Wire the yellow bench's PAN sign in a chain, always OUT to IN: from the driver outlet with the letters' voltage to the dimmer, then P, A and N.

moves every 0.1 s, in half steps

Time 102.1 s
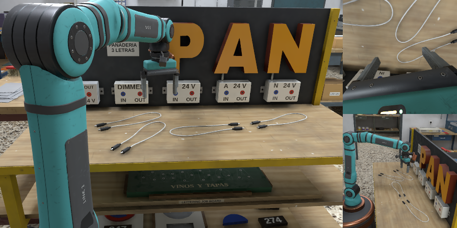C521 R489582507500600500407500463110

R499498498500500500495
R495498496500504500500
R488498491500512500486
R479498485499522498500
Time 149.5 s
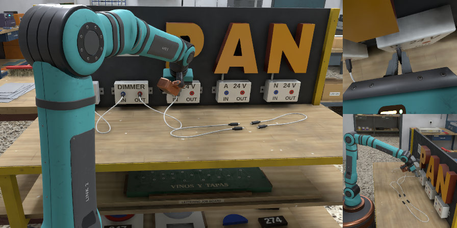C521 R505590537496584554600500507010

hold
hold
hold
hold
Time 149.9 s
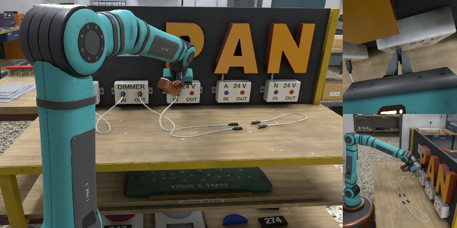C521 R505590537496584554600500507010

hold
R499496506504500499500
R498496501503500500500
R499496498
R499496496502500499500
hold
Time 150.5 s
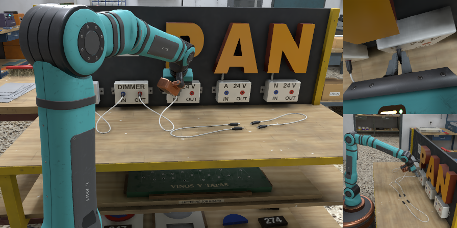C521 R505590537496584554600501507010

R499496496
hold
hold
hold
R499496496500500500521
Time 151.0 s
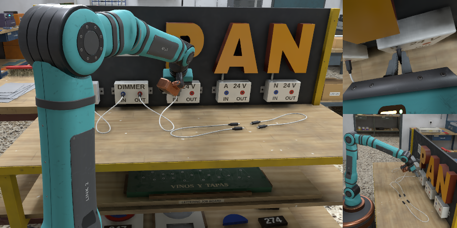C521 R505590537496584554600500507012

hold
hold
hold
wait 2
R499488488500490500500
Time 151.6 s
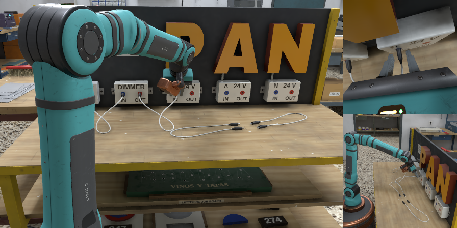C521 R505590537496584554600500507031

R499476476500478500500
R503466460500458500500
R507464445500442500500
R512468436500426500500
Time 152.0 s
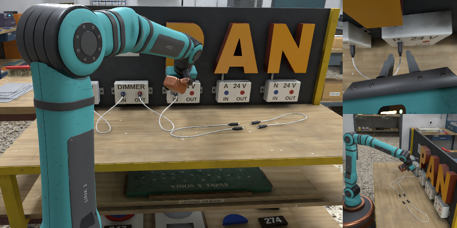C521 R505586531485584552596500528031

R514474432500416500500
R518480430500410500500
R518486430500408500500
R521490430500408500500
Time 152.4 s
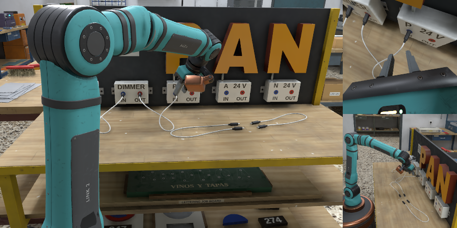C521 R508583521463584539572500569031

R523496431498408501500
R524496432498408501500
R527500433498408501500
R527500435498408501500
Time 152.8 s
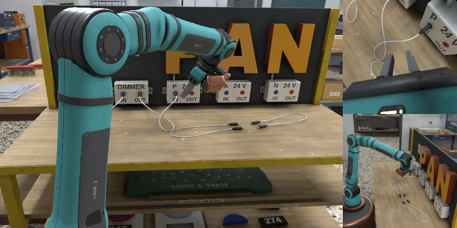C521 R511583512450584520537500593031

R530502436498408501500
R530502440498406501500
R532502442500406500500
R532502446500406500500
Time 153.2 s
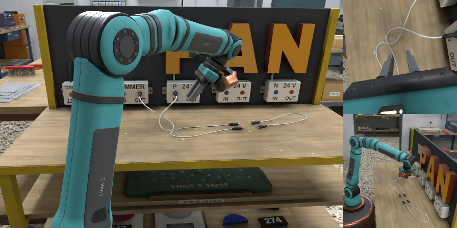C521 R517583502447584490481499598031

R534502448499408498500
R534502452499408498500
R537502455499408498500
R536502461498408501500
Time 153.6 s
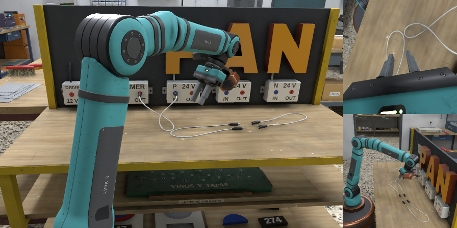C521 R522584494459585466437500577031

R535502464498406501500
R538502467500408500500
R539502471500408500500
R539500476500408500500
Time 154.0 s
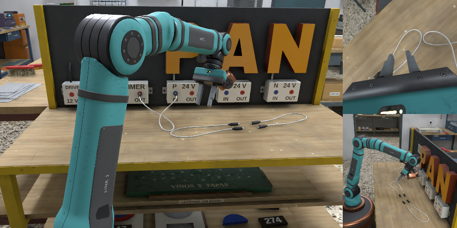C521 R528585490477584452410500543031

R540500483499406498500
R540502487500406497500
R540502490502406499500
R541502495500408500500
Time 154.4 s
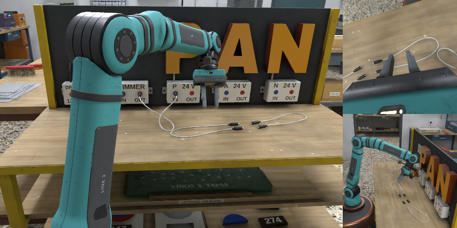C521 R534586488503585447400500494031

R542502499500408500500
R542502506500408500500
R542502509500408500500
R541502515502408499500
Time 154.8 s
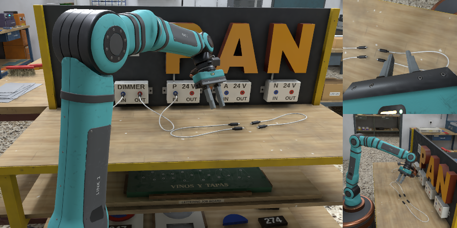C521 R541587489528585454415500447031

R539502516502406499500
R540504520502406499500
R538506521500406500500
R539510526500408500500
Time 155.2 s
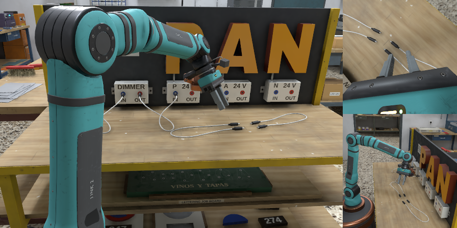C521 R548588492548585477457499410031

R536514528502408499500
R534524529502412499500
R530532527502420499500
R524540522502436499500
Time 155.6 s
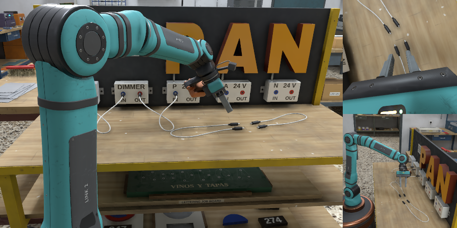C521 R553592497553585501502500400031

R516544515500456500500
R508530507
R501518502501488502500
hold
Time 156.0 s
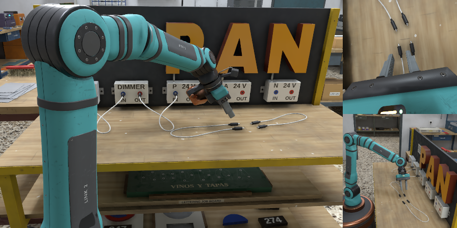C521 R555597499552585508517500401031

hold
hold
hold
R507504500
R513512500
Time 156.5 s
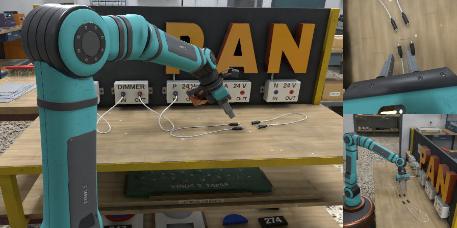C521 R555598499552585509517500401031

R520528503
R522540503499502498500
R517544503
R510540500
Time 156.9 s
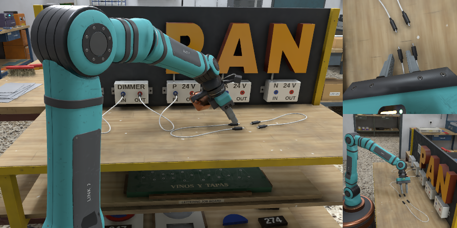C521 R559604500552585508516500401031

R503526498502500499500
R500516497
hold
R499502498
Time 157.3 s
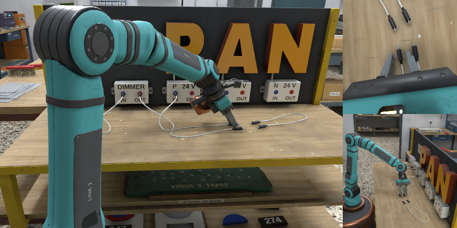C521 R559607500553585509516500401031

hold
R498498497500500500468
hold
hold
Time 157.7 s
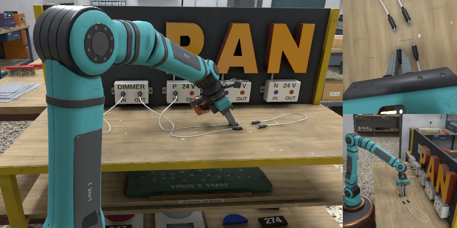C521 R559607500553585509516500401011

hold
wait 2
R499480496500508500500
R498462494500516500500
R496440488500534500500
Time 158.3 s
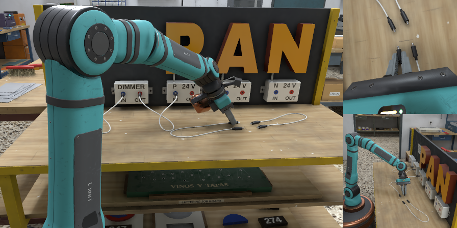C521 R559606500553585507513500401010

R493430480500552500500
R490430473500568500500
R486438468500580500500
R482450466500586500500
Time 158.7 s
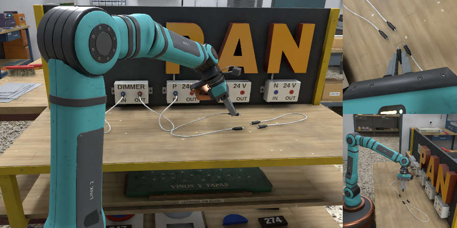C521 R557595496551585488476500403010

R478462464499588498500
R475470463499588498500
R475478463499590498500
R474482465499590498500
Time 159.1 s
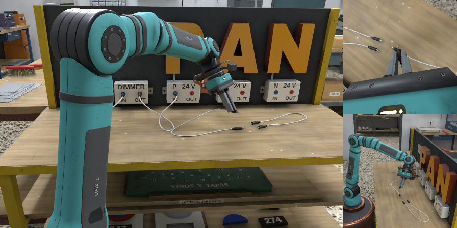C521 R554590491540585465434501425010

R472486469498590501500
R470490470498588501500
R470492473498588501500
R469494475498588501500
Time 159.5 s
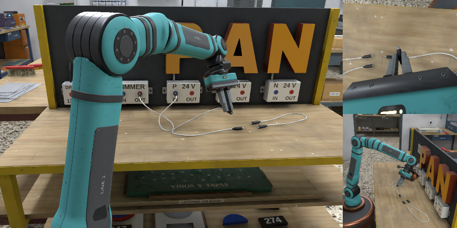C521 R549589486520585450407500464010

R470494480500590500500
R470494483500590500500
R469494488500590500500
R468494491498588501500
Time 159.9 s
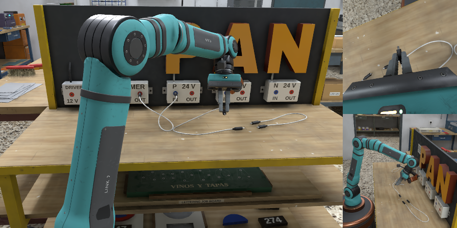C521 R545589484494585447401500511010

R468494494498588501500
R469496498498588501500
R471496501500588500500
R472496506500590500500
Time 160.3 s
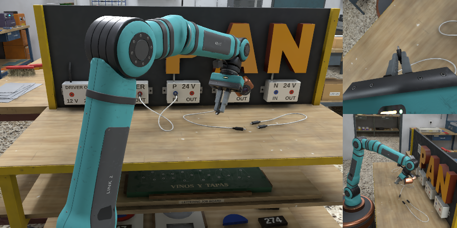C521 R541588484473584454414500551010

R473494510500590500500
R472494513500590500500
R473494517501588502500
R474496522501588502500
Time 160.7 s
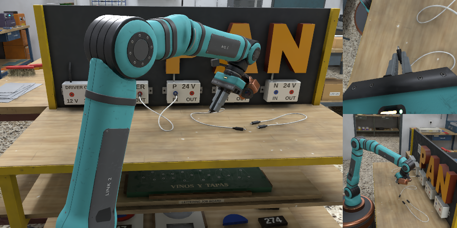C521 R536588486453584474452500588010

R475496526501588502500
R475494531500590500500
R475494533500590500500
R477494537500590500500
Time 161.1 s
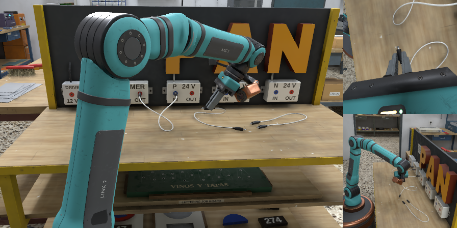C521 R532588492446584499499500600010

R479494538500588500500
R479494543501588502500
R480494547501588502500
R481494549502590499500
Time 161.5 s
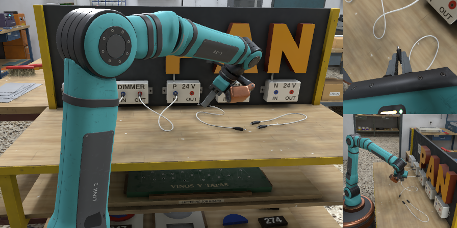C521 R529587499451584524545501589010

R482494553502590499500
R482494556502590499500
R482496560502588499500
R483498567500588500500
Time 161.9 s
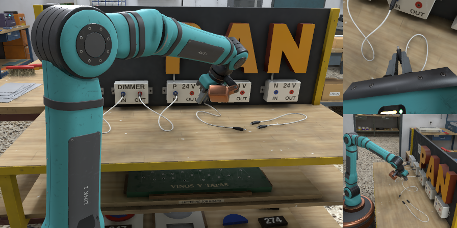C521 R526587508468584544581501558010

R481500576502586499500
R481504586502582499500
R482506590502574499500
R485508583502554499500
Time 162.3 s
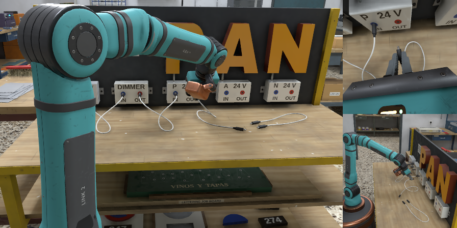C521 R524588521490584553598500518010

R489510570502536499500
R492508550
R494504532
R497502517
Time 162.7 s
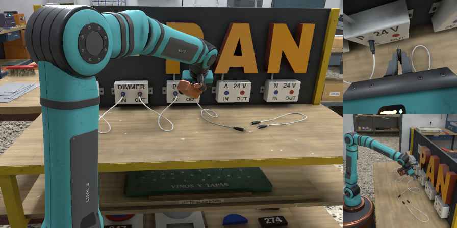C521 R523590529496584554600500507010

hold
R498498501
hold
hold
R498496507501502502500
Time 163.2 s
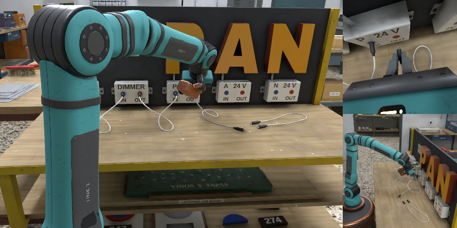C521 R523590530496584554600500507010

R496496515
R496498525
R496498528
R498498524502500499500
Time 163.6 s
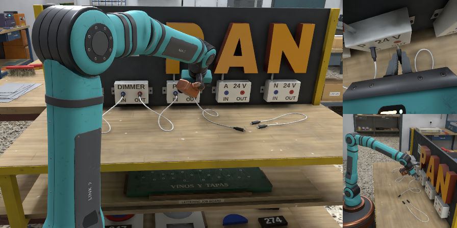C521 R522590534496584554600501506010

R499496518
R499496516
R498496514
R498496514
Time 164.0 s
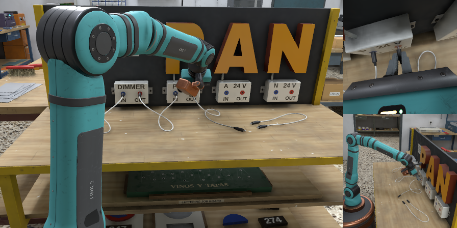C521 R522590537496584554600500506010

R496496515
R497496517503500500500
R497498520506500501500
hold
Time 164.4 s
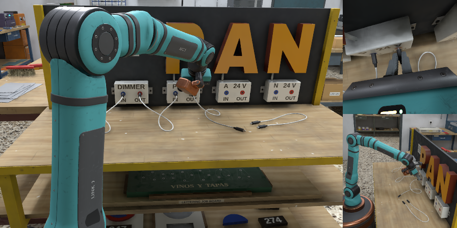C521 R522590538496584554600500507010

hold
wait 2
R499498506
R498496501502500499500
R499496498
